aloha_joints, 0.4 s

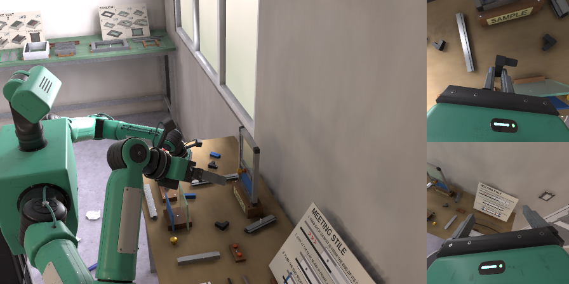R joints 75 73 -17 128 -95 94 11, 472 -368 635, 83 17 -54, 41 -84 36, 110. L joints 39 58 -48 111 46 -78 23, 597 353 154, 42 5 -90, -32 -93 -20, 14. Torso joints 777. Base. Camera 259 -1249 1253, 22 84 -50, 97 -26 -1
[0.685, 1.010, -0.844, 1.943, 0.808, -1.370, 0.397, 0.13, 1.305, 1.272, -0.302, 2.226, -1.660, 1.640, 0.189, 1.00, 0.777, 0.000, 0.000, 0.000]

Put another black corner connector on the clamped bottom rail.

[0.716, 1.160, -0.874, 2.100, 0.777, -1.265, 0.018, 0.00, 1.306, 1.271, -0.303, 2.225, -1.660, 1.642, 0.189, 1.00, 0.777, 0.000, 0.000, 0.000]
